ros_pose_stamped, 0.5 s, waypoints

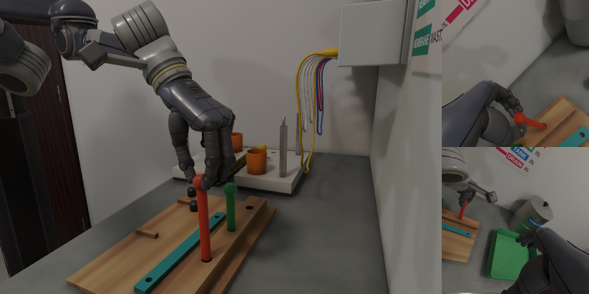R 544 -105 338, 0 0 -100, 100 0 0, 96, tips 15 -12 123, 21 106 124, 4 106 125, -13 107 122, -28 104 102. L 736 110 165, 1 0 -100, -99 -15 -1, 17, tips 16 -29 124, 23 -61 125, 7 -60 126, -10 -41 58, -22 -41 52. Base. Camera 1027 -134 312, -69 68 -27, 71 71 -4
right_pose: {position: {x: 0.5437, y: -0.1053, z: 0.3380}, orientation: {x: -0.707, y: -0.707, z: 0.002, w: 0.001}}
right_gripper: {position: 0.0960}
right_thumb: {thumb_x: 0.0149, thumb_y: -0.0120, thumb_z: 0.1231}
right_index: {index_x: 0.0211, index_y: 0.1056, index_z: 0.1242}
right_middle: {middle_x: 0.0039, middle_y: 0.1063, middle_z: 0.1253}
right_ring: {ring_x: -0.0125, ring_y: 0.1067, ring_z: 0.1216}
right_little: {little_x: -0.0281, little_y: 0.1044, little_z: 0.1022}
left_pose: {position: {x: 0.7365, y: 0.1104, z: 0.1648}, orientation: {x: -0.758, y: 0.653, z: -0.001, w: 0.003}}
left_gripper: {position: 0.0166}
left_thumb: {thumb_x: 0.0156, thumb_y: -0.0290, thumb_z: 0.1243}
left_index: {index_x: 0.0235, index_y: -0.0610, index_z: 0.1254}
left_middle: {middle_x: 0.0066, middle_y: -0.0602, middle_z: 0.1255}
left_ring: {ring_x: -0.0097, ring_y: -0.0406, ring_z: 0.0577}
left_little: {little_x: -0.0216, little_y: -0.0406, little_z: 0.0523}
base: {forward: 0.0000, left: 0.0000, turn_left: 0.000}

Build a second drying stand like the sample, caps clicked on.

right_pose: {position: {x: 0.5430, y: -0.1049, z: 0.3385}, orientation: {x: -0.707, y: -0.707, z: 0.002, w: 0.001}}
left_pose: {position: {x: 0.6727, y: 0.1680, z: 0.2103}, orientation: {x: -0.773, y: 0.635, z: 0.001, w: 0.001}}
left_gripper: {position: 0.0012}
left_thumb: {thumb_x: 0.0155, thumb_y: -0.0432, thumb_z: 0.1202}
left_index: {index_x: 0.0225, index_y: -0.0551, index_z: 0.1235}
left_middle: {middle_x: 0.0056, middle_y: -0.0533, middle_z: 0.1226}
left_ring: {ring_x: -0.0106, ring_y: -0.0432, ring_z: 0.0555}
left_little: {little_x: -0.0215, little_y: -0.0414, little_z: 0.0507}
base: {forward: 0.0001, left: -0.0001, turn_left: 0.000}
